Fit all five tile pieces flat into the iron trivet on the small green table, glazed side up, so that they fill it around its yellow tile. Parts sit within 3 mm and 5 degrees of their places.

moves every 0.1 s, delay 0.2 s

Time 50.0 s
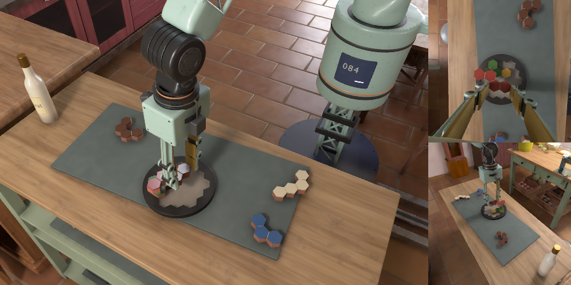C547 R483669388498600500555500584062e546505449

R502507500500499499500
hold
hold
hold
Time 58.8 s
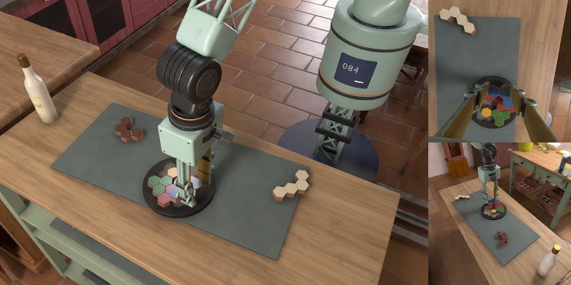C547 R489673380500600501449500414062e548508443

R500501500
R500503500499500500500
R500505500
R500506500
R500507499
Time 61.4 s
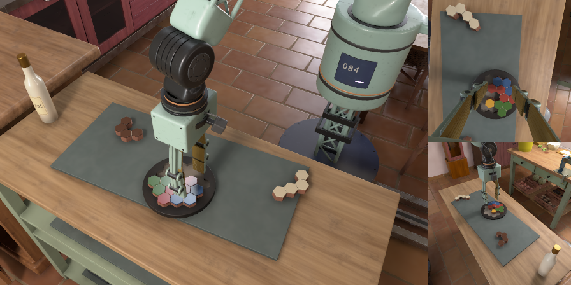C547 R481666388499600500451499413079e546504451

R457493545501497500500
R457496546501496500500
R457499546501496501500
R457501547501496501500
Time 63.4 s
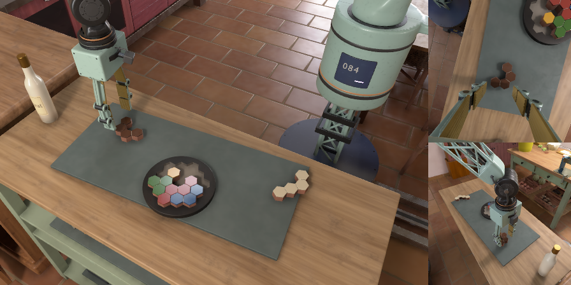C547 R429676446500600500465500406079e512517484

R500509500
hold
hold
R500500500500500500480
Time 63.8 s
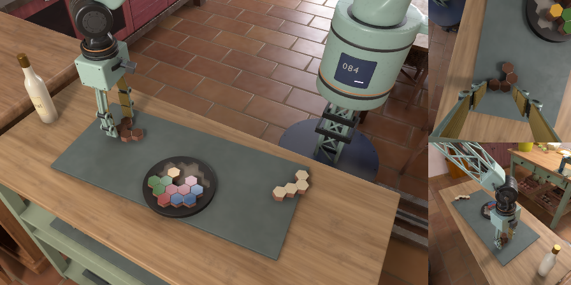C547 R429681446500600500465500406079e511519483

hold
R500500500
hold
hold
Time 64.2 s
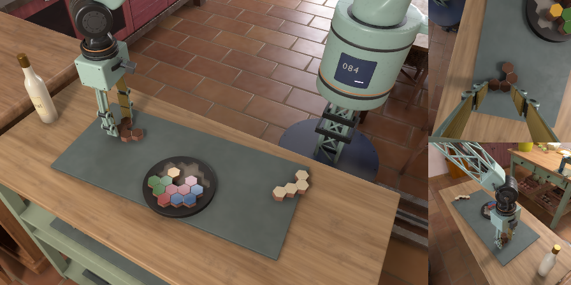C547 R429681446500600500465500406062e511519483

hold
R500491500
R501482499500501500500
R509476494500507500500
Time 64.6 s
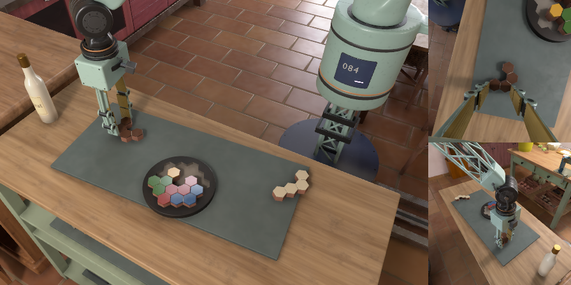C547 R429680446500600500465500406062e511519483

R515478489500512499500
R512485491500509499500
R505494497
hold
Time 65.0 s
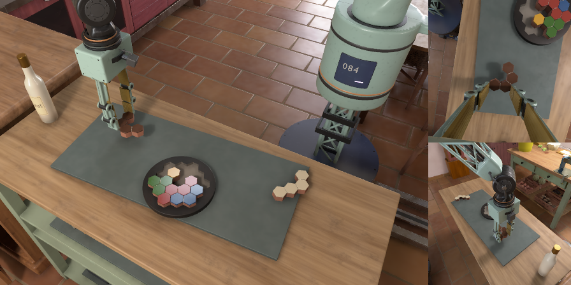C547 R433670443499600500454500411062e517512482

hold
hold
hold
R505495497500505500500
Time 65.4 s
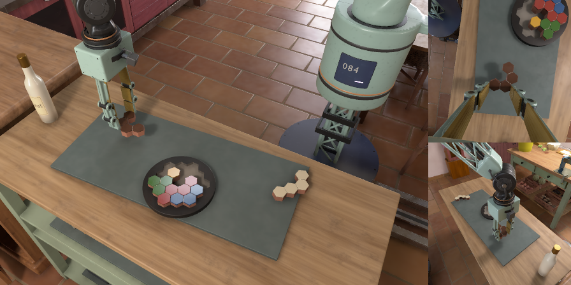C547 R433671443500600500454500411062e516512483

R511490492500511500500
R520487484500520500500
R528489478500528500500
R534492475501532499500
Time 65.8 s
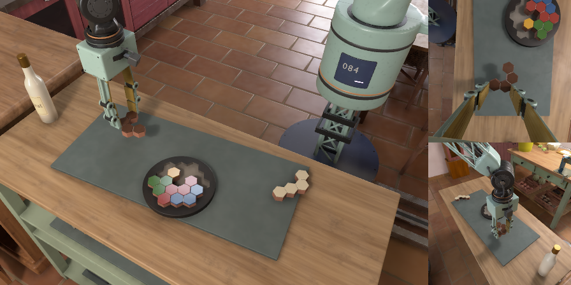C547 R438668439499600499439499420062e520508481

R535493474501534498500
R534494474500535498500
R534496474499535498500
R534496474499534499500
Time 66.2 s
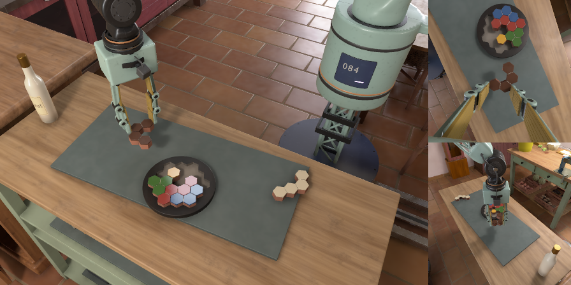C547 R452665428499600501408500460062e529503474

R534497474500534499500
R534499474500535498500
R534500474499535498500
R534501474499534499500
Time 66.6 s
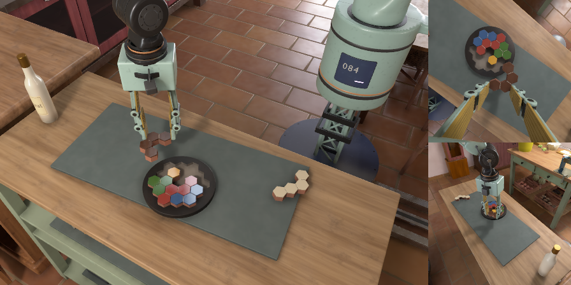C547 R467664417500600501401500511062e537499467

R534502474499535499500
R533504475500534499500
R532506477500532499500
R530509478499530499500
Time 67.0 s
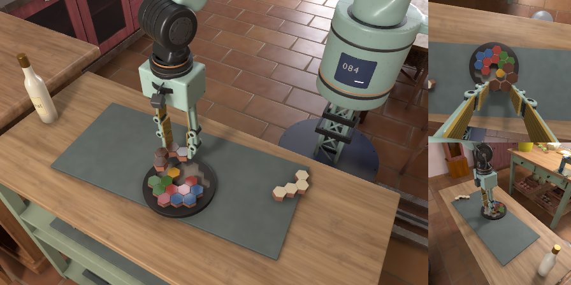C547 R481665406500600501419500559062e544497460

R524511481499525499500
R518513486499518499500
R511513491499511499500
R506510496499506500500
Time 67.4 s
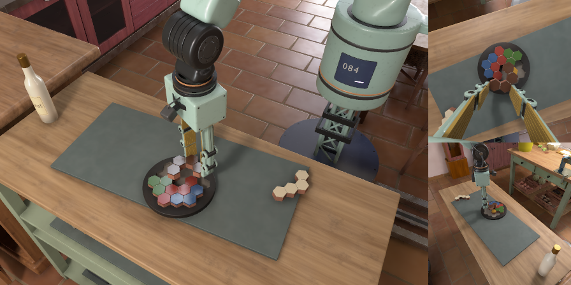C547 R492670397500600501447500585062e549499453

R502505499
hold
hold
R500500500
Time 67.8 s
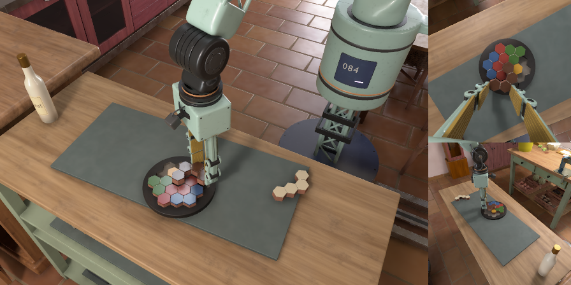C547 R493673396501600500451500587062e549500451

hold
R500501500500501501500
R500502500
R500504500
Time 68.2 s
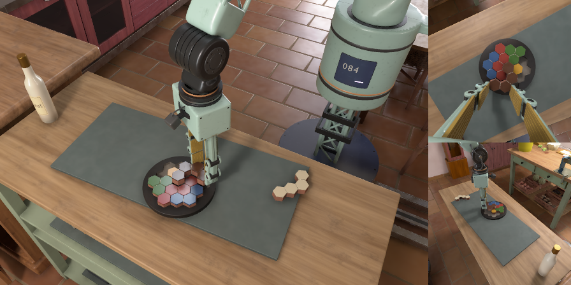C547 R493673396500600500452500588062e549500451

R500506500
R500507500
R500508500
R500507500
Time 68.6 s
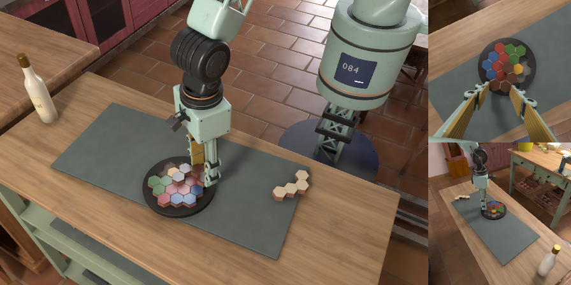C547 R493676396500600500452500588062e548502450

R499507500
R500505500
R500504499
hold
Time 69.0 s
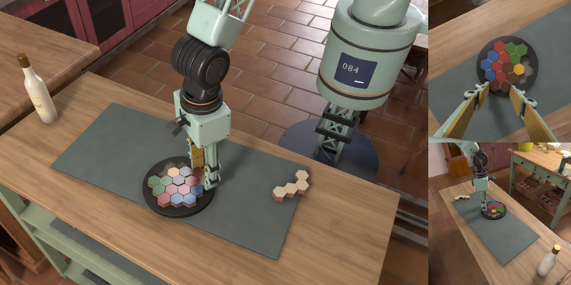C547 R493679396500600500452500588062e547504449

hold
hold
R500501500500500500510
R500501500500500500507
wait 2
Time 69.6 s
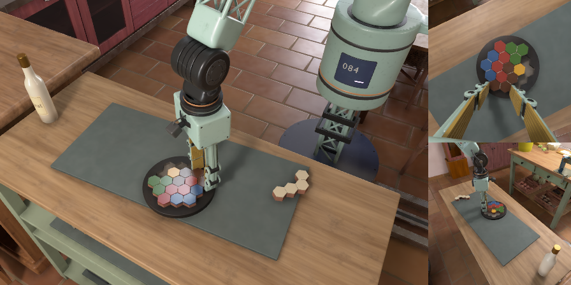C547 R493679396500600500452500588062e547504449

hold
hold
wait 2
R500492500
R501483500500501500500
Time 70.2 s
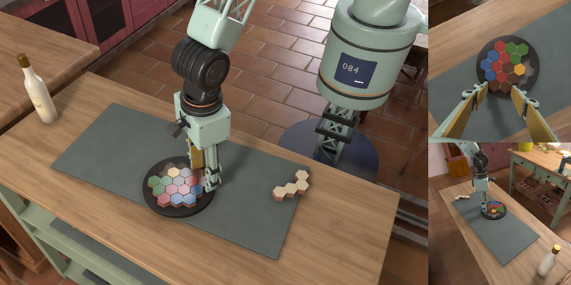C547 R493680396500600500452500588069e547504449

R505475499500504500500
R512474498500510500540
R525478496501521500540
R536483493501531500540
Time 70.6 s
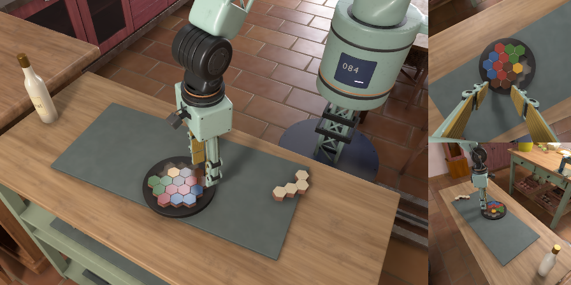C547 R495671395500600500458500591070e551498452

R541490491500534500530
R541493492500535499500
R541496493500535499500
R540498492500534498500
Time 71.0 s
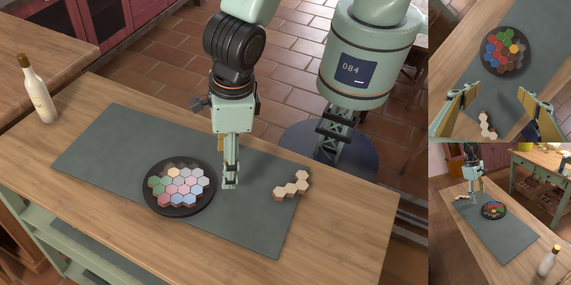C547 R512665392499600500506500600111e562490450

R540500493500535498500
R540502492500535498500
R541503492500535499500
R541505492500535499500
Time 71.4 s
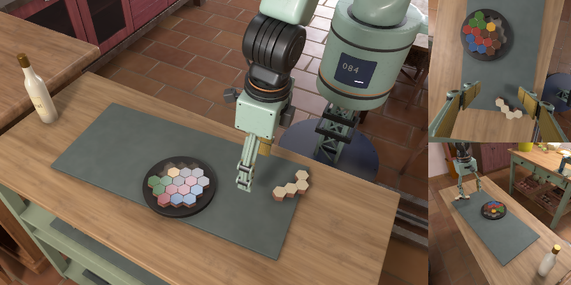C547 R529665389499600500556501583111e572487447

R539509492500533499500
R534513494500529498500
R526514495500522498500
R516514497500514498500
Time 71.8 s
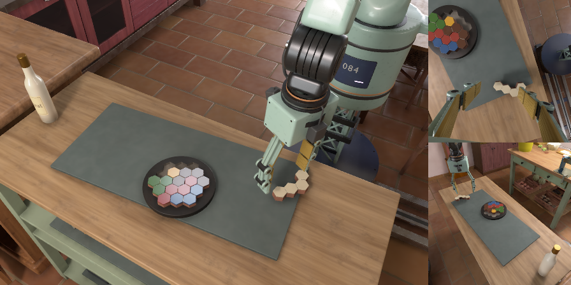C547 R546669385499600500588501547111e580486442

R508511498499507499500
R502506500
hold
hold
